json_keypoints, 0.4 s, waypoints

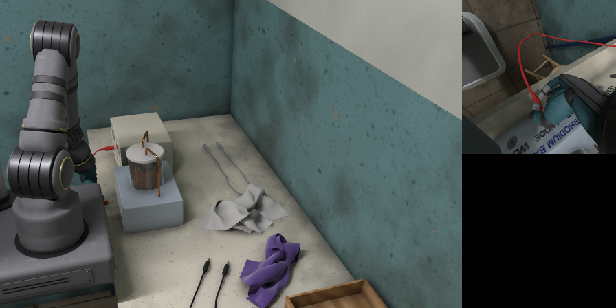R 179 247 28, 42 -62 -66, 0 73 -68, 2, tips 15 29 91, 16 49 92, 5 38 53. Base. Camera 137 -900 836, 29 82 -50, 95 -31 4
{"arm": {"points": [128.6, 321.2, 107.9, 179.1, 238.8, 36.0, 179.1, 254.8, 21.0], "thumb": [14.6, 28.6, 90.6], "index": [15.6, 48.5, 91.6], "middle": [5.5, 37.8, 52.9]}, "base": [0.0, 0.0, 0.000]}

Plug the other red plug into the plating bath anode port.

{"arm": {"points": [146.4, 314.3, 108.2, 195.5, 231.7, 35.6, 195.7, 246.9, 21.4], "thumb": [14.8, 33.1, 89.3], "index": [16.3, 44.4, 89.5], "middle": [5.5, 37.9, 52.9]}, "base": [0.4, 0.1, 0.000]}
